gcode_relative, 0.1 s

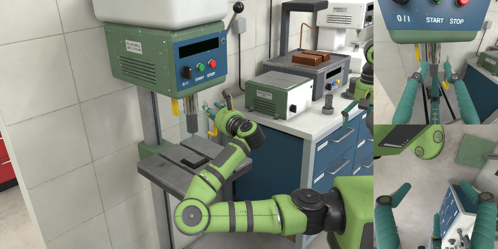R 286 0 251, 0 0 -100, 0 100 0, 102. L 405 455 282, 87 48 -1, 43 -76 49, 39. Camera -647 438 727, 90 9 -43, 6 -100 -7

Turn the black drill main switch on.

T1 G91 G1 X0.0 Y0.0 Z0.0 A0.0 B0.0 C0.0 S102.0
T2 G91 G1 X-6.3 Y4.4 Z22.0 A-4.1 B-3.1 C2.8 S38.5
